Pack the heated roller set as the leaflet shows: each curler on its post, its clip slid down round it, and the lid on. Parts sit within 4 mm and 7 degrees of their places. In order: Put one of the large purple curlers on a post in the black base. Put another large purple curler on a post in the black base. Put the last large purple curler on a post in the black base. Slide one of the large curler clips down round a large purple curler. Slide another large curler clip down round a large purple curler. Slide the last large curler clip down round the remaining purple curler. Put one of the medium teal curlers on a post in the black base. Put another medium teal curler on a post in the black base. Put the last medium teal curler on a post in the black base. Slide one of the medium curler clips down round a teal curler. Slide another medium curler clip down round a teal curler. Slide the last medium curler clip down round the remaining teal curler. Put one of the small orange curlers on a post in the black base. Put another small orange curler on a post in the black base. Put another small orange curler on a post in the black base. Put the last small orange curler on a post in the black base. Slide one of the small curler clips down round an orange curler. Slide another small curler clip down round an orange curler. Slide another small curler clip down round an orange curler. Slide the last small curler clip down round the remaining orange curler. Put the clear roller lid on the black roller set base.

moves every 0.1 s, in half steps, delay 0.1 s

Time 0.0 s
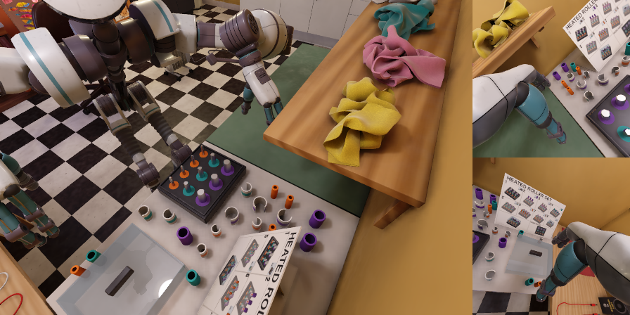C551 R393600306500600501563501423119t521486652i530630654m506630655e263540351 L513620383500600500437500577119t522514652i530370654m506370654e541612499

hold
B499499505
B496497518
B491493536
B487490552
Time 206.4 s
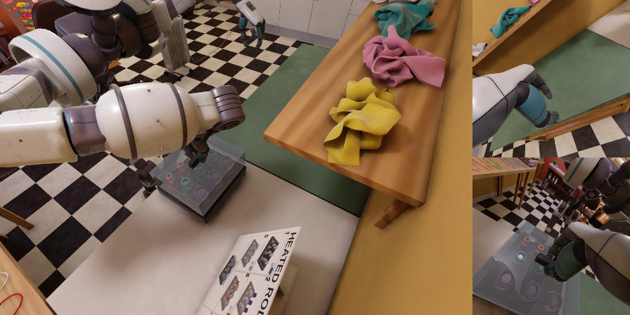C551 R460640368500600500417500556013t522538653i530571654m506571655e388561313 L514619511500600500414500551022t521472653i522413655m509445593e441597623

hold
hold
R500500502
R500502504500498502500
R500504504500496502500
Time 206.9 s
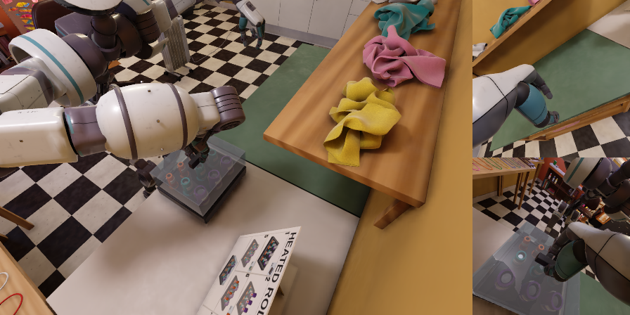C551 R460640368500600500417500556013t522538653i530571654m506571655e388561313 L514619511500600500414500551022t521472653i522413655m509445593e441597623

R500506502498496502500
R500508502
R500508502
R500508500
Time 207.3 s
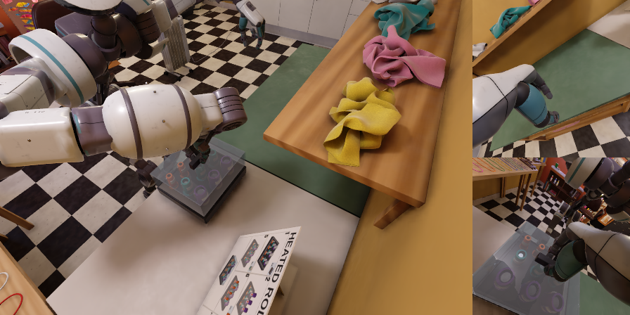C551 R460642368499600499416499555013t522538653i530571654m506571655e390561314 L514619511500600500414500551022t521472653i522413655m509445593e441597623

R500508500
R500510500
R500508500
R498504500
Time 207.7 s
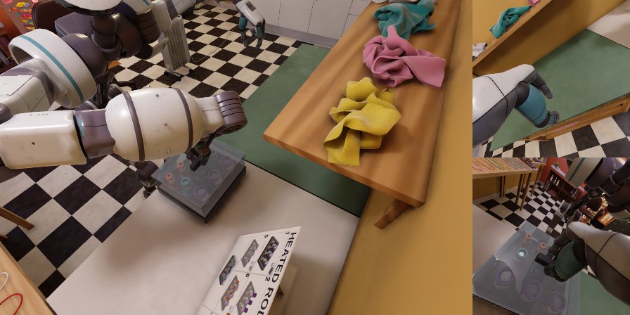C551 R460644368498600499416499555013t522538653i530571654m506571655e391562314 L514619511500600500414500551022t521472653i522413655m509445593e441597623

hold
R500502500
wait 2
Rt500507499i500496499m500497499
Rt501500500i500499500m500499500
R500500500t500499500i500501500m500501500
hold
Rt500500499i500501500m500501500
Rt500499500i500501500m500502500
R500492500t500495500i500506500m500506500
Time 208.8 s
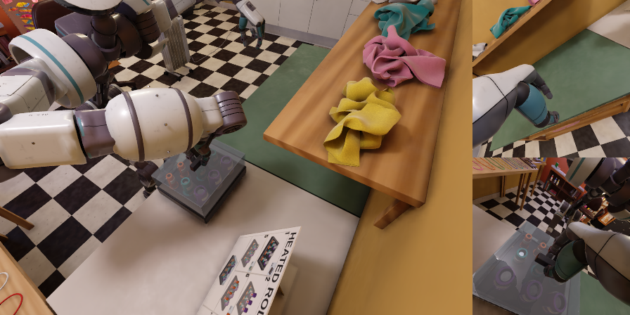C551 R460644368499600499416499555017t522535653i530573655m506572655e391562314 L514619511500600500414500551022t521472653i522413655m509445593e441597623

R500484500t499491500i500512500m500512500
R500470500t500490500i500514500m500514500
R498464498502500500500t500490500i500513500m500513500
R490472492t500492500i500510500m500510500
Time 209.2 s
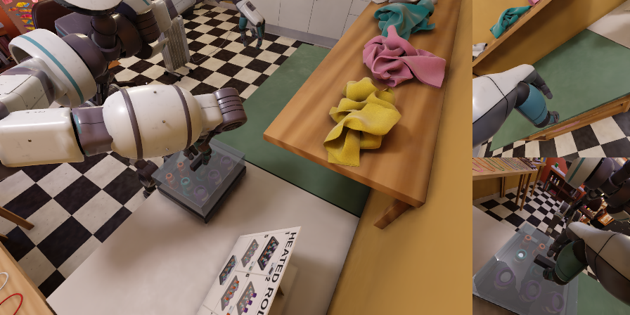C551 R460641368499600499416499555036t521527653i530583655m506583655e390561314 L514619511500600500414500551022t521472653i522413655m509445593e441597623

R478484484t500496500
R457490465500500498500t500499500
R435486447t500502500
R413466432
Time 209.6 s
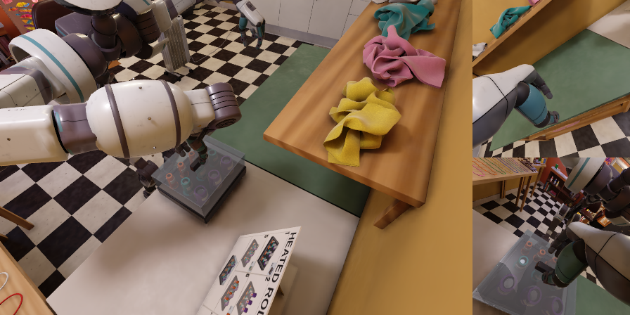C551 R456636365499600500416500555052t521521653i530593655m506593655e383559312 L514620511500600500414500551022t521472653i522413655m509445593e441597623

R403442424
R409418428
R423410441e404496490
R449426459
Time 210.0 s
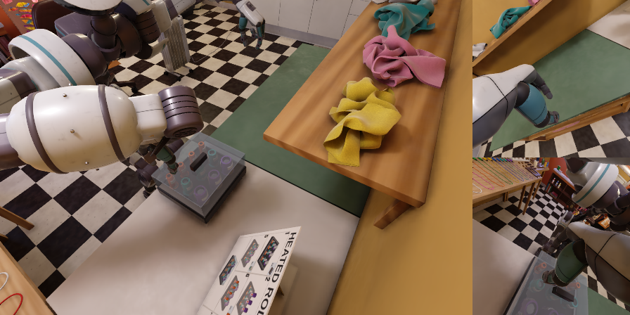C551 R437626349501600500416501555051t522523653i530593655m506593655e359558306 L514619511500600500414500551022t521472653i522413655m509445593e441597623

R468454475
R488478488
hold
hold
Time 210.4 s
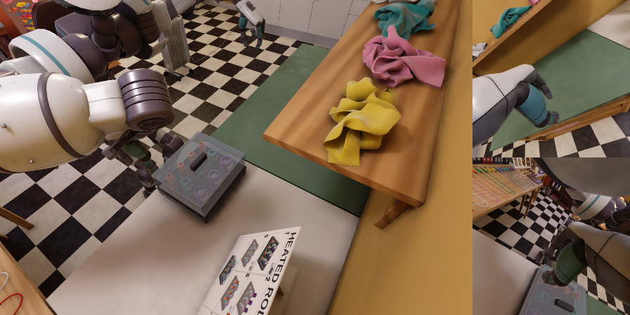C551 R429614343501600500416500555051t522523653i530593655m506593655e349558306 L514619511500600500414500551022t521472653i522413655m509445593e441597623

hold
hold
hold
hold
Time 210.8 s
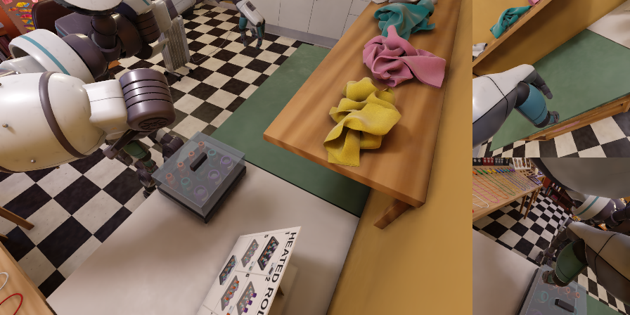C551 R429614343500600500416500555051t522523653i530593655m506593655e349558306 L514619511500600500414500551022t521472653i522413655m509445593e441597623

hold
hold
hold
hold
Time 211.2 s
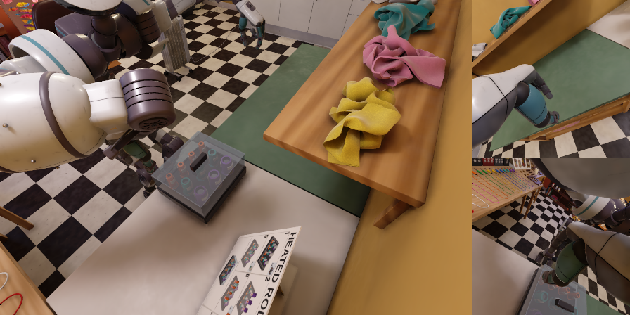C551 R429614343500600500416500555051t522523653i530593655m506593655e349558306 L514619511500600500414500551022t521472653i522413655m509445593e441597623

hold
hold
hold
hold
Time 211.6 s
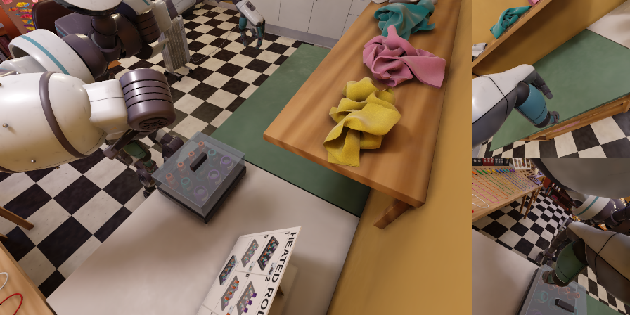C551 R429614343500600500416500555051t522523653i530593655m506593655e349558306 L514619511500600500414500551022t521472653i522413655m509445593e441597623

done
